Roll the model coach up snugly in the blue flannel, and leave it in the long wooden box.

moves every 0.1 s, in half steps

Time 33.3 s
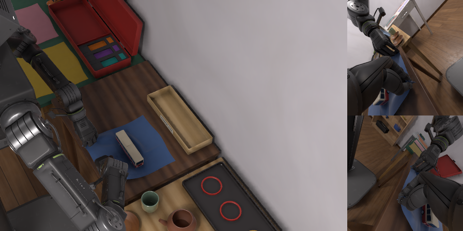C552 R445886482505600505451498587000t513528603i518537604m504535604r489538602l476540592e456809394 L426886513507600502445502584000t513474604i517463603m504465604r490462602l477460592e363833587

hold
hold
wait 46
R506482505 L506482505
R517462512 L517462512
R530438520 L530438520
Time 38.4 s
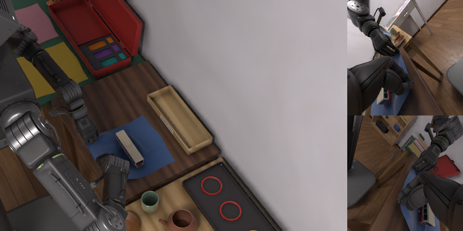C552 R447883483505600505451498587000t513528603i518537604m504535604r489538602l476540592e457808394 L428883514507600502445502584000t513474604i517463603m504465604r490462602l477460592e364832587

R542424528 L542426528499500502500
R557422534498500504500 L555424533496500505500
R567430541497500507500 L565432540495500506500
R577444548496500509500 L575446547494500508500
R584458553493500510500 L580460551494500508500
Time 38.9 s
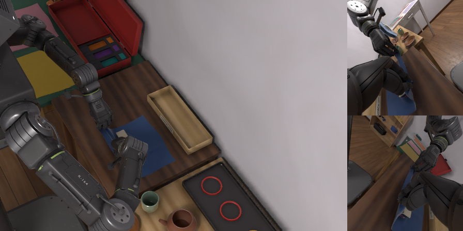C552 R460869491501600503451498587000t513528603i518537604m504535604r489538602l476540592e462806399 L441869522503600500445502583000t513474604i517463603m504465604r490462602l477460592e373824592

R587478555493500510500 L586478554493500510500
R587496555493500510500 L586494554493500510500
R584518553495500511500 L584516553492500512500
R578536550495500511500 L577536548493500510500
R564554542493500510500 L563552539493500510500
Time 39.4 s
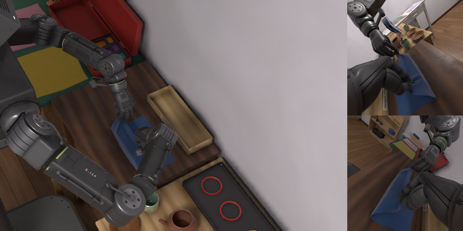C552 R478871502492600499451497587000t513528603i518537604m504535604r489538602l476540592e468813414 L459871532494600494445502584000t513474604i517463603m504465604r490462602l477460592e384820589

R550562531493500510500 L548560530494500508500
R532560521494502508500e508524561 L530558520495500506500
R518550513496502505500 L518548513496500505500
R508530506 L508530506
R501516503498500499500
